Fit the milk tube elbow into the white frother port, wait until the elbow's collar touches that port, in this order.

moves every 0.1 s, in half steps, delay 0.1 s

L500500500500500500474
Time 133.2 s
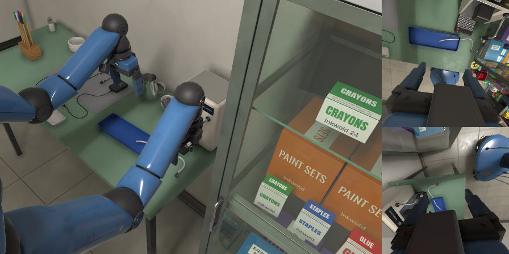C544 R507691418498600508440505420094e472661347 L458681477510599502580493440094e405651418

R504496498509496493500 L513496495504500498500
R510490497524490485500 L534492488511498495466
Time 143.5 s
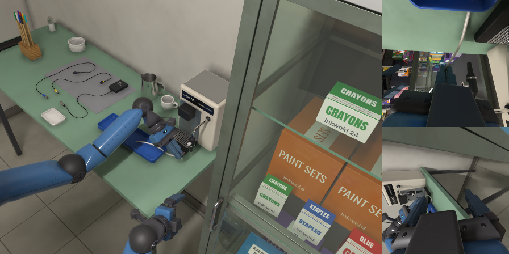C544 R506744398542556572497580440094e453769310 L506740455563567461560490579006e416720422

L504496517482488502500
L506498515490494501500
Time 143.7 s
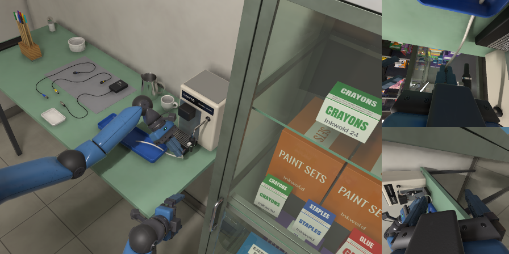C544 R506744398542556572497580440094e453769310 L506740457564565459556497582006e416718424

L505500509494498501500
hold
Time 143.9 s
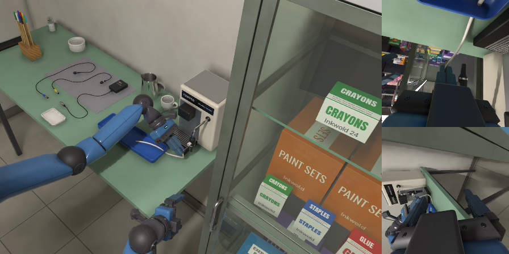C544 R506744398542556572497580440094e453769310 L507740458564564457556499583006e416715425

hold
hold
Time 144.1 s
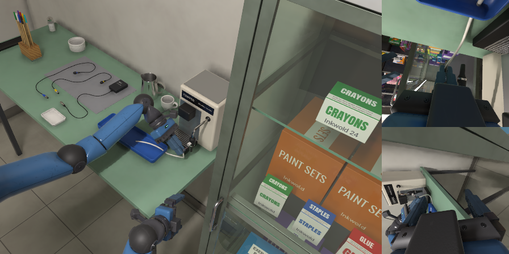C544 R506744398542556572497580440094e453769310 L507740458564564457556500583006e416715425

hold
L502496500502498498500
L504494502502494498500
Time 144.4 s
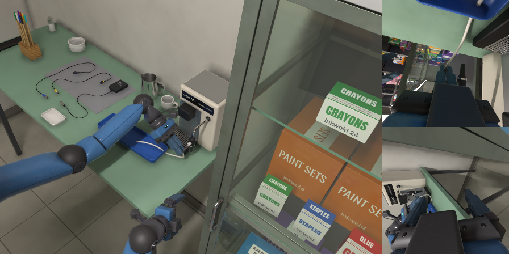C544 R506744398542556572497580440094e453769310 L507740458564564458555499583006e416715425

L504492504500490498500
L503492506500490498500
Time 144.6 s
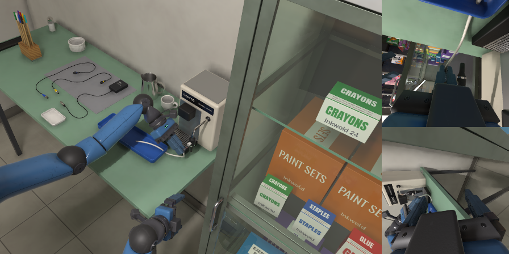C544 R506744398542556572497580440094e453769310 L508739459566564460553498585006e416717424

L501494506500492498500
L502496502
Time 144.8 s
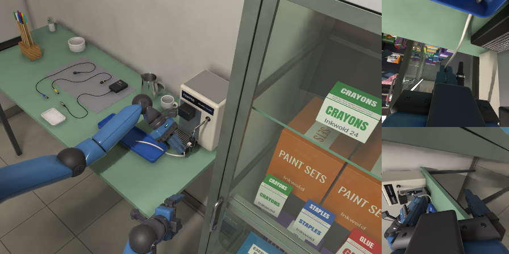C544 R506744398542556572497580440094e453769310 L508738460568563463550498587006e415718424

L502498502500500500500
L502500502
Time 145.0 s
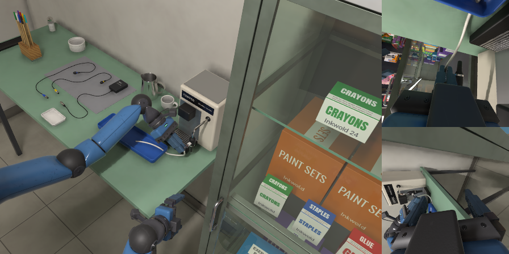C544 R506744398542556572497580440094e453769310 L508738460569563463549498587006e416718424

L504500502
L504498504
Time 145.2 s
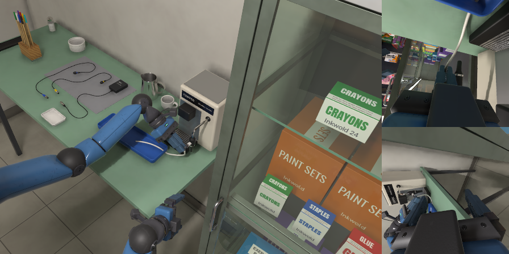C544 R506744398542556572497580440094e453769310 L508738460568563463549498587006e416717424

L504498504
L506498505
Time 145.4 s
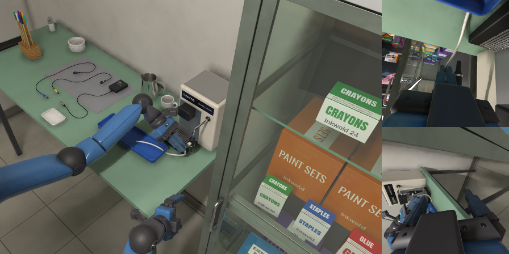C544 R506744398542556572497580440094e453769310 L509738461568563463549498587006e416716424

L505498507
L505498507
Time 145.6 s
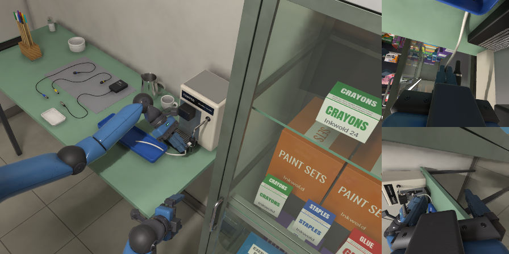C544 R506744398542556572497580440094e453769310 L509738461568563463550498587006e417715425

L505498507
L505498507502498500500
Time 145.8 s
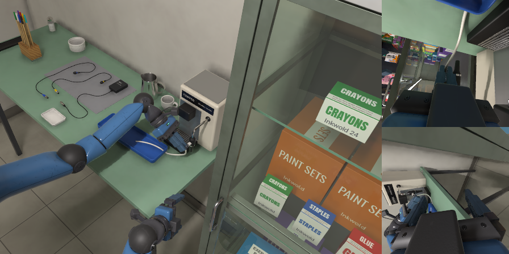C544 R506743398542556572497580440094e453769310 L509738462568563463550498587006e417713425

L505498507
L505498507
